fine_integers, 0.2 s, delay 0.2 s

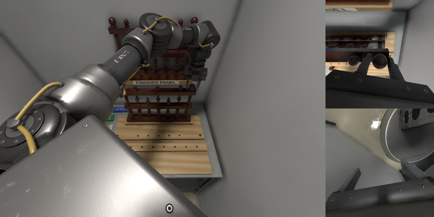R 10 -298 622, 1 2 -100, 1 100 2, 110. L 661 281 1113, 0 0 -100, 44 -90 0, 44. Base. Head 39 50. Camera 110 48 1609, 50 41 -77, 63 -78 0
963,-29850,62187,162,31338,301,11000,66082,28105,111301,-30556,-7134,13,4431,0,0,0,6820,8712

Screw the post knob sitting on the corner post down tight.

952,-29847,62190,163,31338,299,11000,66051,28113,111247,-31220,3189,-10,2900,-5,0,0,6805,8711
